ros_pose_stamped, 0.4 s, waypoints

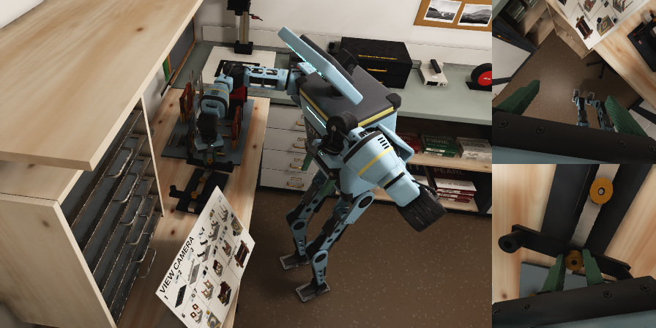R 521 -178 97, 0 0 -100, 100 -4 0, 28. L 317 289 353, 26 0 -97, 0 -100 0, 110. Base. Camera 853 962 1175, -30 -67 -68, -93 37 3
right_pose: {position: {x: 0.5213, y: -0.1780, z: 0.0975}, orientation: {x: 0.719, y: 0.695, z: -0.001, w: 0.000}}
right_gripper: {position: 0.0285}
left_pose: {position: {x: 0.3170, y: 0.2891, z: 0.3529}, orientation: {x: 0.991, y: -0.001, z: 0.131, w: 0.001}}
left_gripper: {position: 0.1100}
base: {forward: 0.0000, left: 0.0000, turn_left: 0.000}

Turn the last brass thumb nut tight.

right_pose: {position: {x: 0.5211, y: -0.1790, z: 0.0965}, orientation: {x: 0.952, y: 0.307, z: 0.000, w: 0.000}}
right_gripper: {position: 0.0227}
left_pose: {position: {x: 0.3169, y: 0.2889, z: 0.3531}, orientation: {x: 0.991, y: -0.001, z: 0.131, w: 0.001}}
base: {forward: 0.0002, left: 0.0000, turn_left: 0.000}
